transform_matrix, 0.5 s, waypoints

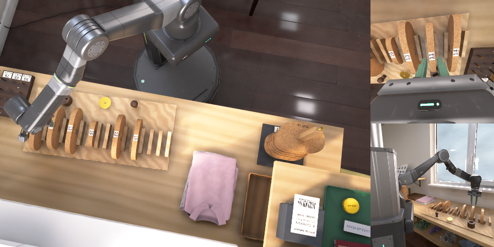R 55 -691 167, 0 1 -100, -72 -69 -1, 26. Base. Camera 623 -439 1478, -16 14 -98, 62 78 1
matrix: 0.692 -0.722 0.004 0.055 -0.722 -0.692 0.008 -0.691 -0.003 -0.008 -1.000 0.167; gripper: 0.026
base: 0.000 0.000 0.000

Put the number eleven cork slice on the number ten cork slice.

matrix: 0.693 -0.721 0.001 0.055 -0.721 -0.693 0.000 -0.689 0.000 -0.001 -1.000 0.113
